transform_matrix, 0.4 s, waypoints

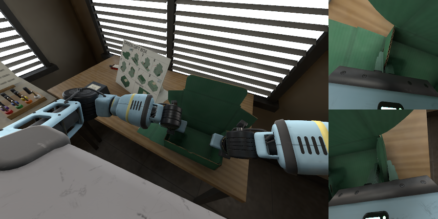R 479 -110 42, 43 1 -90, -3 -100 -3, 23. L 504 105 20, 39 1 -92, 3 -100 0, 2. Base. Head 22 48. Camera 174 30 537, 62 25 -74, 37 -93 0
right matrix: 0.901 -0.030 0.432 0.479 -0.038 -0.999 0.011 -0.110 0.431 -0.026 -0.902 0.042; gripper: 0.023
left matrix: 0.920 0.027 0.392 0.504 0.024 -1.000 0.012 0.105 0.392 -0.002 -0.920 0.020; gripper: 0.002
base: 0.000 0.000 0.000
head: 0.383 0.839

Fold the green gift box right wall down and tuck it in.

right matrix: 0.904 -0.017 0.427 0.479 -0.018 -1.000 -0.002 -0.116 0.427 -0.006 -0.904 0.040; gripper: 0.011
left matrix: 0.923 0.019 0.385 0.504 0.019 -1.000 0.004 0.104 0.385 0.004 -0.923 0.017; gripper: 0.000
